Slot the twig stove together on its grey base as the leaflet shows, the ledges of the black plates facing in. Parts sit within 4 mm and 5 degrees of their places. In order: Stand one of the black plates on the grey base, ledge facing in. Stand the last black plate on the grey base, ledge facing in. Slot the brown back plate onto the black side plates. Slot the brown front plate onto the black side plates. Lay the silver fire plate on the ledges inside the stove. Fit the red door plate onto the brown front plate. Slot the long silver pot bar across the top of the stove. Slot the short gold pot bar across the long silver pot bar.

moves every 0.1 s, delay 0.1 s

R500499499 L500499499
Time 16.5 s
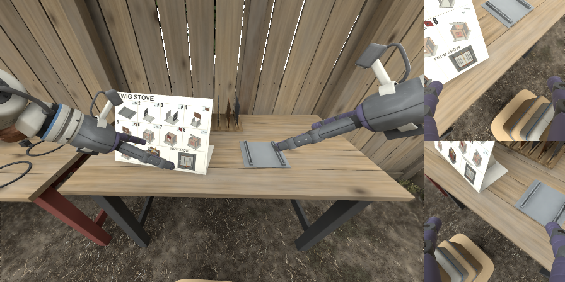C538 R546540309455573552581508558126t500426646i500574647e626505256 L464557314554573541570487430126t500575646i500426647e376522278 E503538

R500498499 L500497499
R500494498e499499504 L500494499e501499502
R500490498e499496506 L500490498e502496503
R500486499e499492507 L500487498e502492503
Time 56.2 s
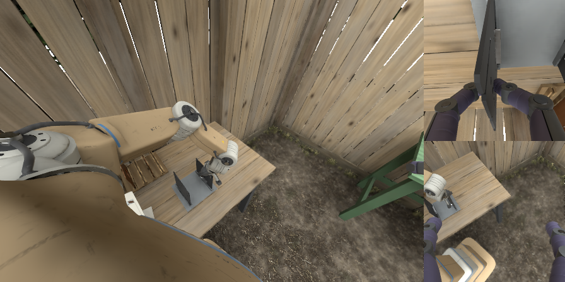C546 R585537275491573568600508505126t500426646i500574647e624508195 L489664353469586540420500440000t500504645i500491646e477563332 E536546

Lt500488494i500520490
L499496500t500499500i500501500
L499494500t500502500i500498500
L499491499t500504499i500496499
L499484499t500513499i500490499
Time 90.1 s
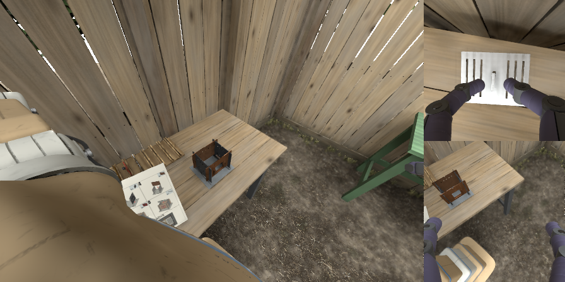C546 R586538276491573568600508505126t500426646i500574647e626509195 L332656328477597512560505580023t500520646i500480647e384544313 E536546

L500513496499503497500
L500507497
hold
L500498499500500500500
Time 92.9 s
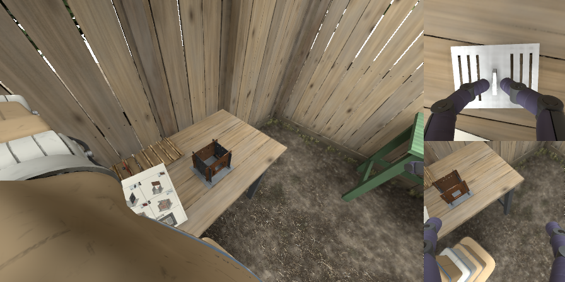C546 R586538276491573568600508505126t500426646i500574647e625509195 L351666312483598508559504581011t500514646i500487647e384545313 E536546

L501503498t500494500i500506500
Lt500495498i500507497
Lt500486493i500521489
Lt500478486i500533478
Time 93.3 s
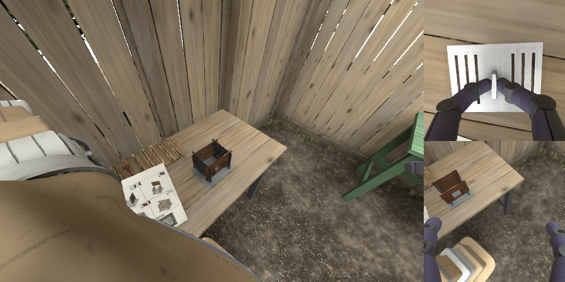C546 R586538276491573568600508505126t500426646i500574647e625509195 L351668312482598508559504581002t500509647i500491648e384547312 E536546

L500499499t500475485i500536475
Li500537475
hold
L500496499
L501488499
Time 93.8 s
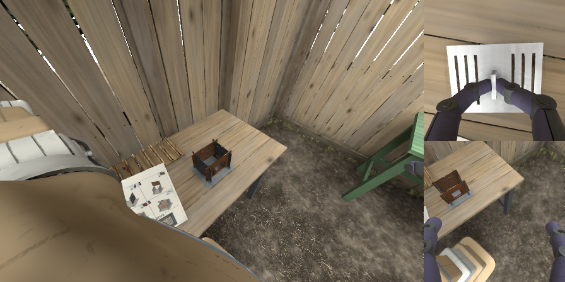C546 R586538276491573568600508505126t500426646i500574647e626509195 L351668312482598508559504581000t500508645i500492646e384547312 E536546

L504478499500499500500
L516472501499496500500
L530469503500492500500
L542471504500489500500
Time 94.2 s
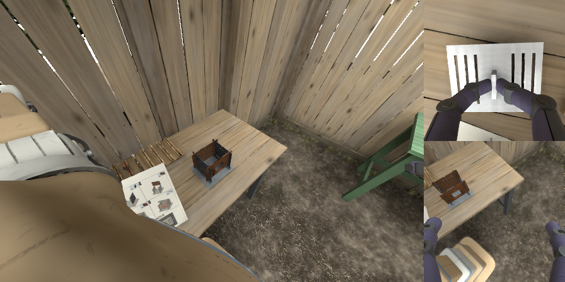C546 R586538276491573568600508505126t500426646i500574647e626509195 L356660313482598507556504583000t500508645i500492646e385540314 E536546

L550477505500486500500
L553484506500485500500
L554487508500486500500
L552489511499488499500
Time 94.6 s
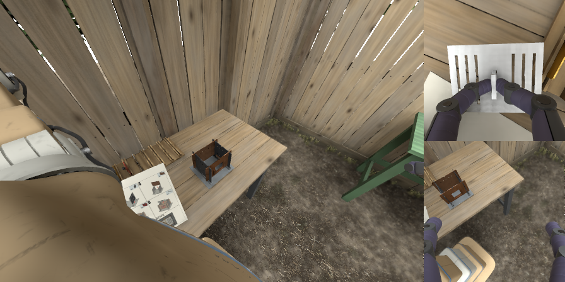C546 R586538276491573567600508505126t500426646i500574647e625509195 L377652315480598504538504592000t500508645i500492646e387527316 E536546

L552490516499491499500
L547491522
L545491529500500500500
L540492534500504500500
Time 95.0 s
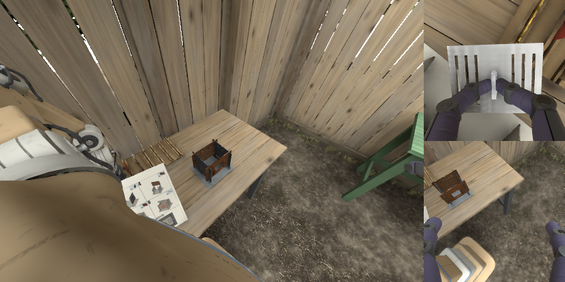C546 R586538276491573568600508505126t500426646i500574647e625509195 L398648324481598501529504596000t500508645i500492646e387528317 E536546

L535493538500508500500
L531494542500512501500
L528495544500514501500
L524495545500516500500
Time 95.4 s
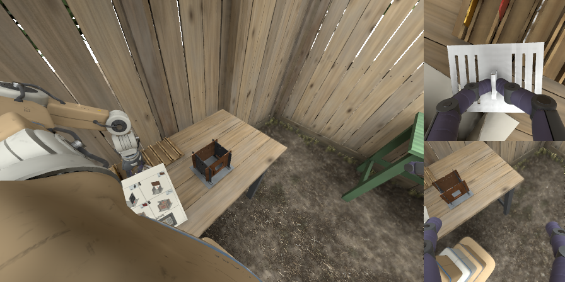C546 R585538276491573568600508505126t500426646i500574647e625509195 L413646342481598504541505591000t500508645i500492646e389542319 E536546

L521496546501518500500e519528513
L520496546501519500500e523523516
L521495545501519500500e527516519
L524493545500519500500e530509521
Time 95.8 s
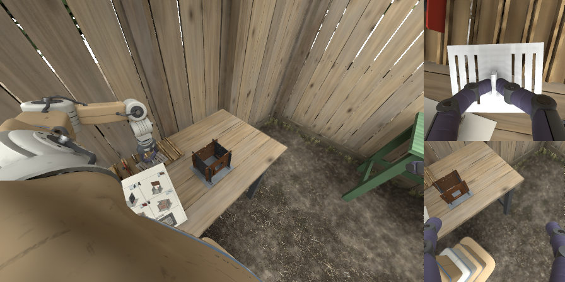C546 R585538276491573568600508505126t500426646i500574647e625509195 L421645360483598508560505580000t500508645i500492646e396554324 E536546

L527490543501518500500e533502523
L534486539501517500500e537497524
L538483531501514501500e538492522
L543479522502511500500e538488521
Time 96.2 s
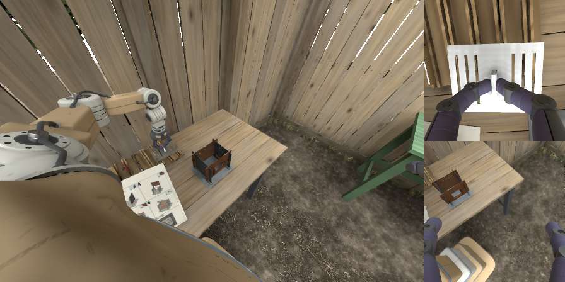C546 R585538275491573568600508505126t500426646i500574647e625509194 L435642380486598511581505559000t500508645i500492646e410556334 E536546

L547475513501507500500e538484518
L548473502501503500500e535481515
L548472494e535480513
L547472487501498500500e535476511
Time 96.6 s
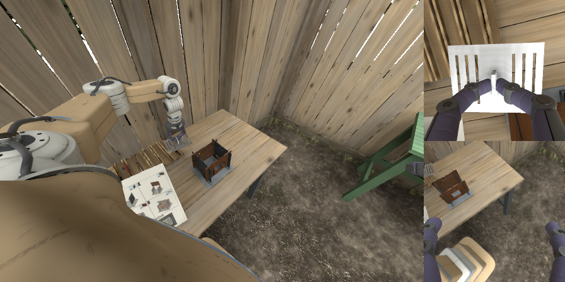C546 R585538275491573567600508505126t500426646i500574647e625508194 L455632385487598514586504551000t500508645i500492646e425550341 E536546

L546472482500496500500e535472508
L546473478500494500500e538469506
Re501501500 L544476477500493500500e541473502
L546479477500493500500e544477499
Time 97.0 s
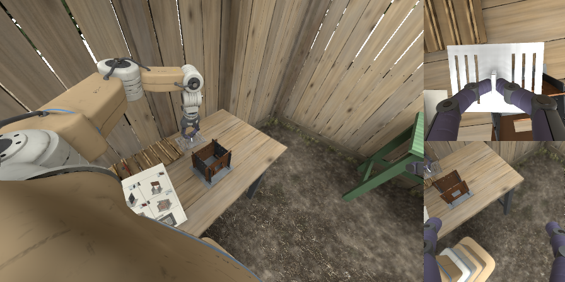C546 R585538275491573568600508505126t500426646i500574647e625509195 L475622378486598514582504557000t500508645i500492646e439538345 E536546

L547485476499493500500e546481496
L544497477500494500500e547488493
L539510480500495500500e546493490
L527519486500496500500e536500491
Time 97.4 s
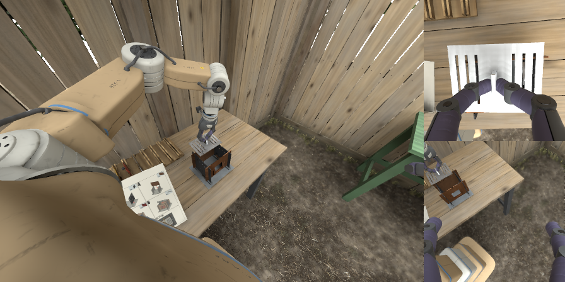C546 R585538275491573568600508505126t500426646i500574647e624509194 L494619368484598512576504564000t500508645i500492646e457530344 E536546

L513523492e523508494
L504521496
L500515498500500499500
L499507498
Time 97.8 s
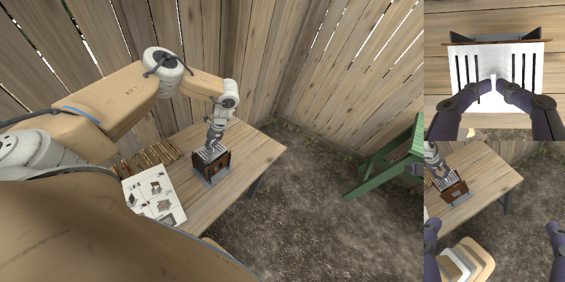C546 R585538275491573568600508505126t500426646i500574647e624509194 L499628366483598512575505566000t500508645i500492646e467532341 E536546

L499501499
hold
hold
hold
hold
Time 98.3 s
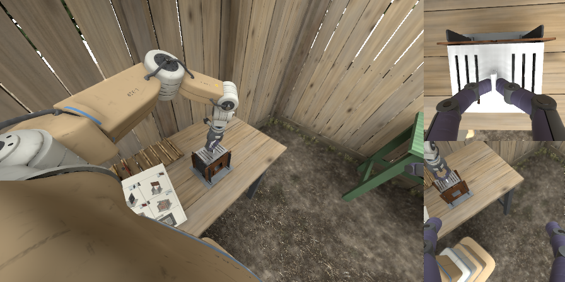C546 R585538275491573568600508505126t500426646i500574647e624509194 L500630366484598512575504566000t500508645i500492646e468534341 E536546

hold
hold
L498497499
hold
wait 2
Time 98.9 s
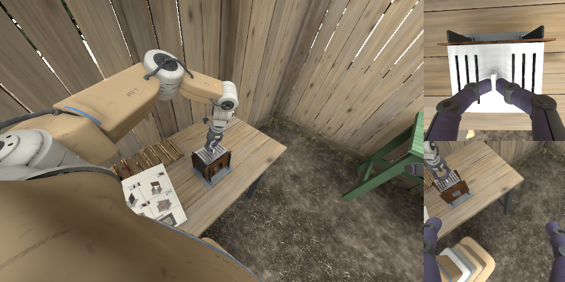C546 R585538275491573568600508505126t500426646i500574647e624509194 L499630366484598512575504566000t500508645i500492646e467534341 E536546

L499498499499500500500
L499499499
L499500499499499500500
L499500500499499500500
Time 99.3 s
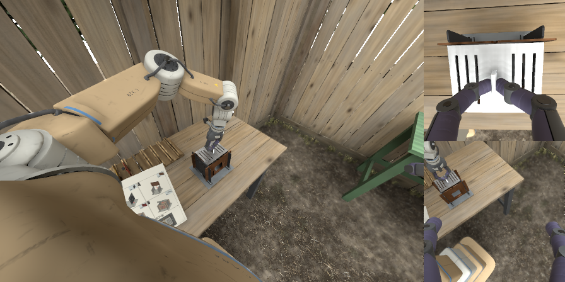C546 R585538275491573568600508505126t500426646i500574647e624509194 L499630366484598511575505566000t500508645i500492646e468534341 E536546

L499500500
L499502499
L499505499
L499508499
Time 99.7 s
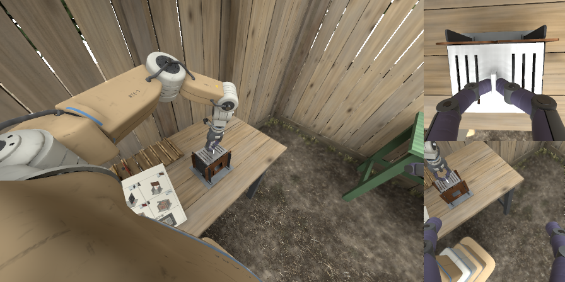C546 R585538275491573568600508505126t500426646i500574647e624509194 L499632366484598509574506567000t500508645i500492646e468535341 E536546

L499515499
L499522498
L499528498
L499530499
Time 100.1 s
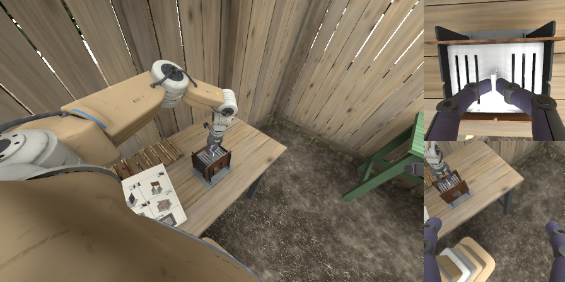C546 R585538275491573568600508505126t500426646i500574647e624509194 L499639366484598509574506567000t500508645i500492646e470540340 E536546

L499531499
L500529499
L499525498
L499517499
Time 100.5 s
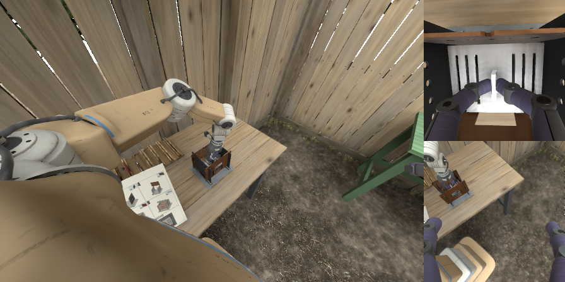C546 R585538275491573568600508505126t500426646i500574647e624509194 L499653366484598509574506567000t500508645i500492646e474551337 E536546

L499510499
L499505499
L499501498
hold
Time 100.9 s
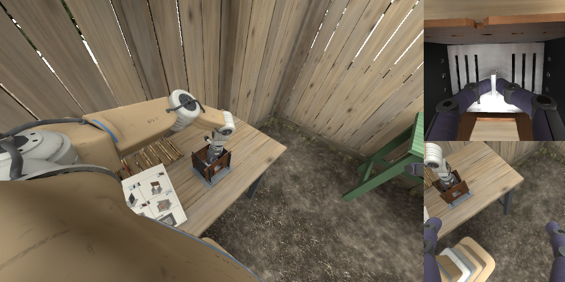C546 R585538275491573568600508505126t500426646i500574647e624509194 L499659366484598509574506567000t500508645i500492646e476556335 E536546

hold
hold
L498499499t500488494i500521489
L498497499t500501500i500501500
L498495499t500502500i500498500
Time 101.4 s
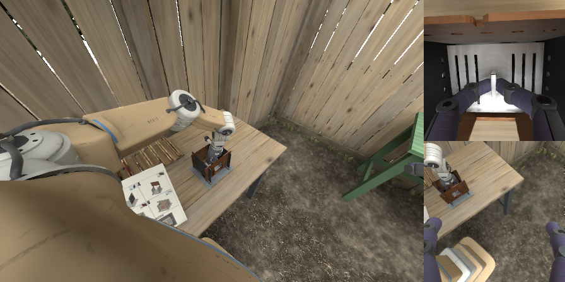C546 R585538275491573568600508505126t500426646i500574647e624509195 L500659366484598510574506567000t500508645i500492646e476556335 E536546

L499492499t500503500i500496500
L499484499t500509499i500490499
L498476499t500513500i500485499
L498464499i500489500e489479509
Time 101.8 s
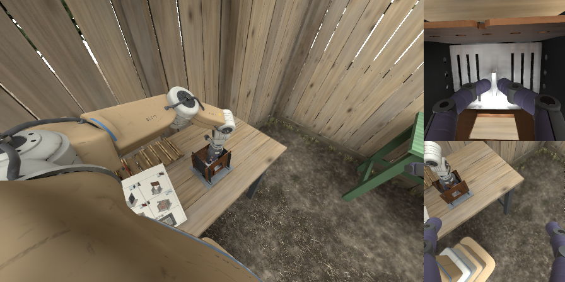C546 R585538275491573568600508505126t500426646i500574647e624509194 L500656366484598510574506567010t500513645i500487647e475553336 E536546

L498456499i500495501
L498452499
L498454499
L499464499
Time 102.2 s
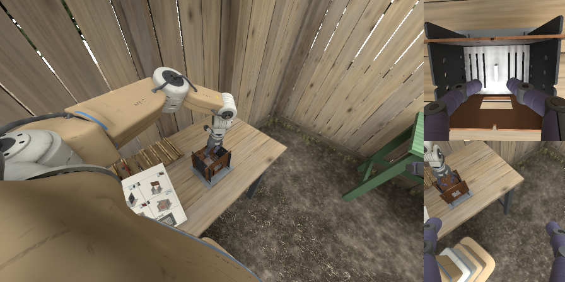C546 R585538275491573568600508505126t500426646i500574647e624508194 L500639366484598510574505567030t500524646i500477647e469541340 E536546

L499475499
L499487499e504491498
Le505495498
hold
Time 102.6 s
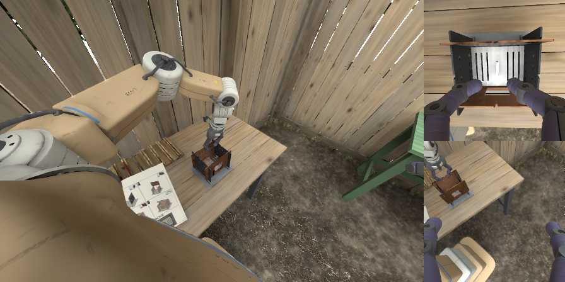C546 R585538275491573568600508505126t500426646i500574647e624508195 L500628366484598510574505567030t500524646i500477647e467534341 E536546

L498499498
hold
hold
B499500500
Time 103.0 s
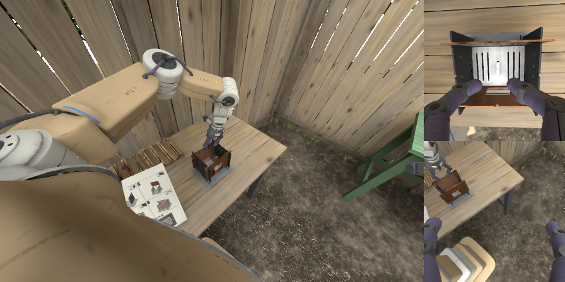C546 R585538275491573568600508505126t500426646i500574647e624508195 L499628366484598510574506567030t500524646i500477647e467533341 E536546

B491497500
B477493499
L498497496500500500500 B467490499
B468490499
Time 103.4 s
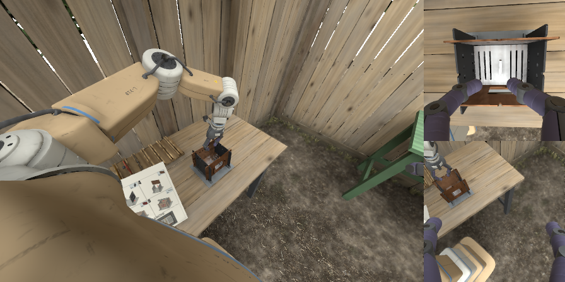C547 R585538275491574567600508505126t500426646i500574647e623508192 L499628365484598509574506567030t500524646i500477647e466533339 E536546

B479494500
hold
L502503507
hold
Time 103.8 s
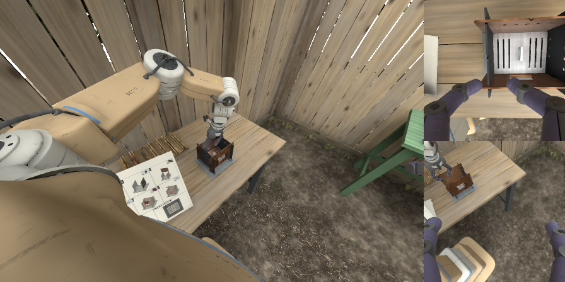C546 R586538276491573568600508505126t500426646i500574647e625509198 L500627368484598510574505567030t500524646i500477647e469534344 E536546

hold
hold
hold
hold
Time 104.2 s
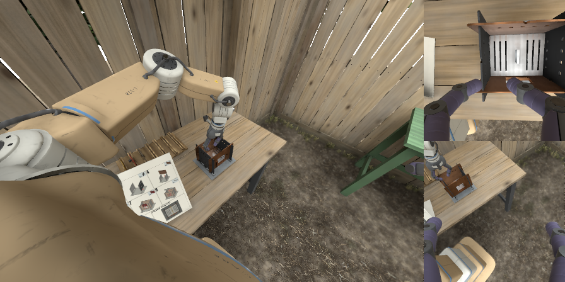C546 R585538275491573568600508505126t500426646i500574647e624508194 L499628366484598509574506567030t500524646i500477647e467533341 E536546

hold
hold
hold
L491493498500498498500
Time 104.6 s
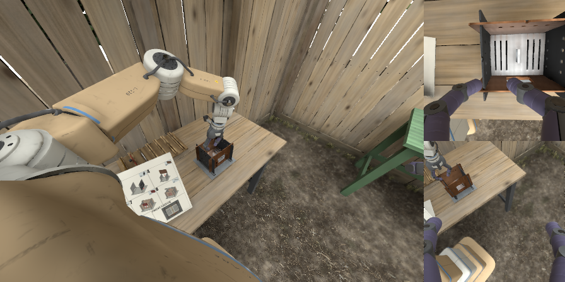C546 R585538275491573567600508505126t500426646i500574647e624508195 L499628366484598509574506567030t500524646i500477647e467534341 E536546

L482489499499495497500
L470492500498491495500
L460497500498488493500
L453501500497486492500
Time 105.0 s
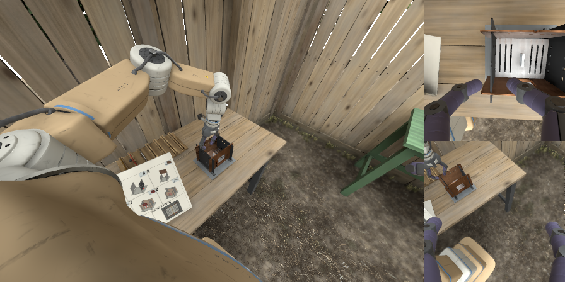C546 R585538275491573568600508505126t500426646i500574647e624508195 L493625366487599507569504572030t500524646i500477647e457532344 E536546

L450504500496485491500
L449506500495485491500
L448508500495485492500
L449508501495485492500
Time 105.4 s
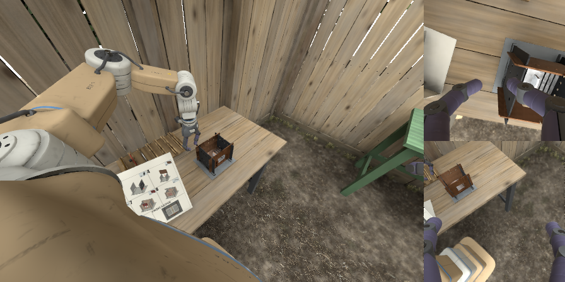C546 R585538275491573568600508505126t500426646i500574647e625508194 L473627366499600500552500585030t500524646i500477647e431533344 E536546

L450509502495485492500
L449510503495484492500
L449510504496484492500
L450510505496485492500
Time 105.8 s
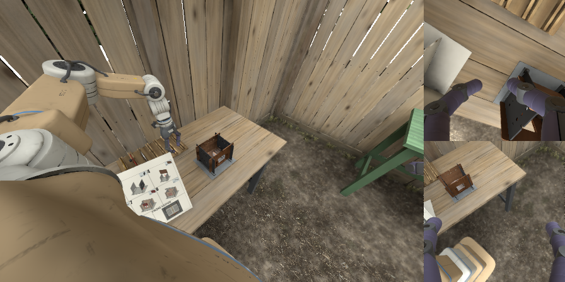C546 R585538275491573568600508505126t500426646i500574647e625509195 L451632368512599494532502595030t500524646i500477647e410538336 E536546

L449512505496485491500
L449512506497485491500
L448513506497484492500
L450512506498484492500
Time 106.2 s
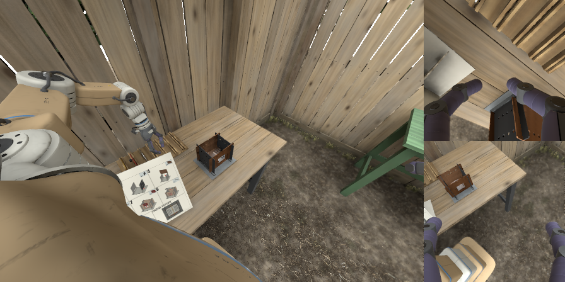C546 R585538276491573568600508505126t500426646i500574647e625509195 L430637370526596492510505599030t500524646i500477647e399541329 E536546

L453511504499484492500
L455510502500484492500
L456509500501483493500
L459506497502483494500
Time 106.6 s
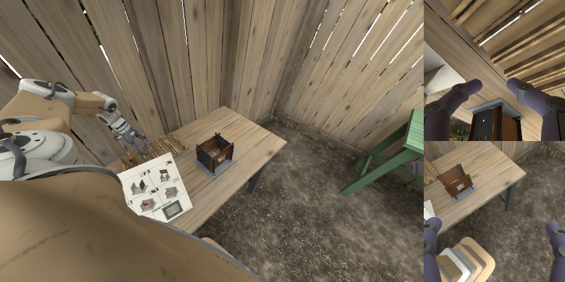C546 R586538276491573568600508505126t500426646i500574647e625509194 L410643373539592497487508599030t500524646i500477647e397545327 E536546

L462504494502483495500
L466503490503482496500
L470501489504482498500
L474499488505482499500
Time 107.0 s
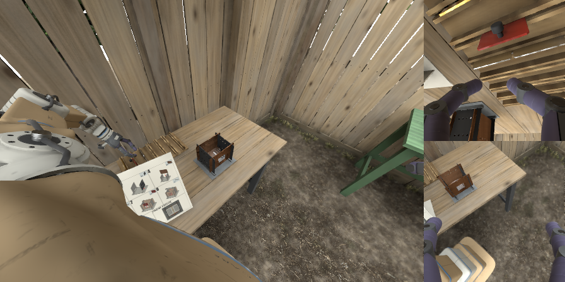C546 R586538275491573568600508505126t500426646i500574647e625509194 L393646371545589510464508593030t500524646i500477647e391548321 E536546

L478500488505482499500
L483504489504483498500
L488509492504486498500
L495513495503491499500
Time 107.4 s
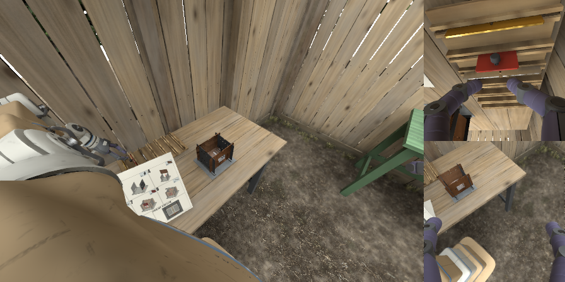C546 R586538276491573568600508505126t500426646i500574647e625509195 L383647368541588524444504583030t500524646i500477647e387549316 E536546

L500512498502496499500
L502507500501498500500
hold
hold
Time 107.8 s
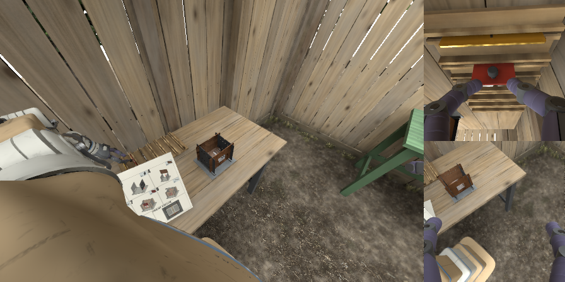C546 R586538276491573567600508505126t500426646i500574647e625509195 L381652367540586531435502576030t500524646i500477647e388555314 E536546

hold
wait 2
L502498499
hold
hold
